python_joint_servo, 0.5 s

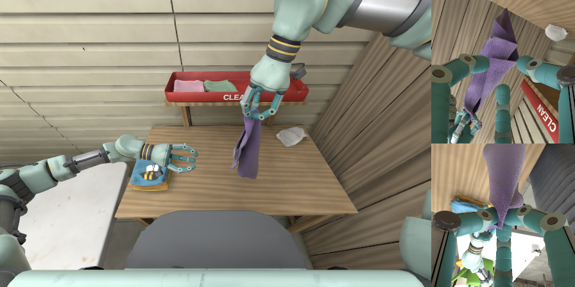R joints 119 34 -94 105 -94 104 47, 439 -106 450, 0 17 -99, -99 15 3, 1, tips 0 -10 143, 6 4 141, -7 5 142. L joints 58 56 -80 106 -48 46 47, 432 91 234, -1 -95 -31, 57 25 -78, 35, tips 0 26 147, 22 -13 147, -22 -13 147. Torso joints 427. Base. Head 0 48. Camera 105 1 700, 67 0 -75, 0 -100 0
right.servo_j([2.079, 0.601, -1.643, 1.837, -1.632, 1.822, 0.823])
right.gripper.move(0.001)
right.move_thumb(0.000, -0.010, 0.143)
right.move_index(0.006, 0.004, 0.141)
right.move_middle(-0.007, 0.005, 0.142)
left.servo_j([1.014, 0.984, -1.401, 1.850, -0.841, 0.797, 0.829])
left.gripper.move(0.035)
left.move_thumb(0.000, 0.026, 0.147)
left.move_index(0.022, -0.013, 0.147)
left.move_middle(-0.022, -0.013, 0.147)
torso.move(0.427)
base.move(0.000, 0.000, 0.000)
head.move(0.000, 0.838)

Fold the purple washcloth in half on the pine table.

right.servo_j([2.072, 0.594, -1.641, 1.817, -1.638, 1.833, 1.085])
right.gripper.move(0.027)
right.move_thumb(0.000, 0.014, 0.126)
right.move_index(-0.021, -0.012, 0.115)
right.move_middle(0.022, -0.012, 0.115)
left.servo_j([1.014, 0.966, -1.414, 1.866, -0.850, 0.760, 0.864])
left.gripper.move(0.036)
